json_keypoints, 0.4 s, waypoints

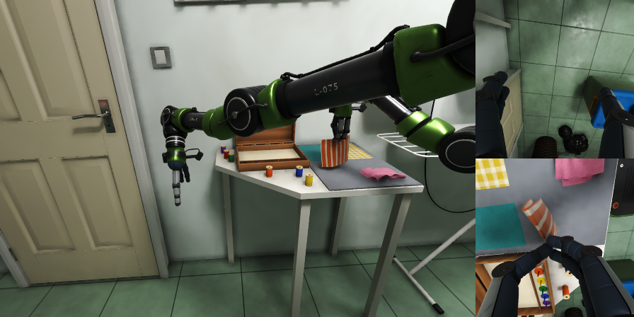R 659 88 922, 0 0 -100, -100 3 0, 0, tips 0 -12 142, 12 -2 144, -12 -2 144. L 530 683 818, 0 0 -100, -100 0 0, 126, tips 0 75 145, 12 -74 147, -12 -74 147. Base. Camera -145 524 1200, 92 -5 -39, -7 -100 -4
{"right": {"points": [659.2, 88.4, 1041.9, 669.1, 87.9, 921.9, 649.1, 88.5, 922.0], "thumb": [0.0, -11.5, 142.3], "index": [11.5, -1.7, 144.0], "middle": [-11.5, -2.0, 144.5]}, "left": {"points": [530.0, 683.1, 937.9, 456.6, 682.7, 818.1, 602.7, 682.9, 817.6], "thumb": [0.0, 75.2, 145.4], "index": [11.5, -74.1, 146.5], "middle": [-11.5, -74.1, 146.5]}, "base": [0.0, 0.0, 0.000]}

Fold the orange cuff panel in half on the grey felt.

{"right": {"points": [643.7, 88.0, 1021.3, 661.4, 88.0, 902.2, 641.5, 88.6, 900.9], "thumb": [0.0, 10.7, 129.7], "index": [11.5, -18.7, 133.9], "middle": [-11.5, -19.8, 133.9]}, "left": {"points": [530.1, 683.1, 937.8, 456.7, 682.7, 818.0, 602.8, 682.8, 817.5]}}
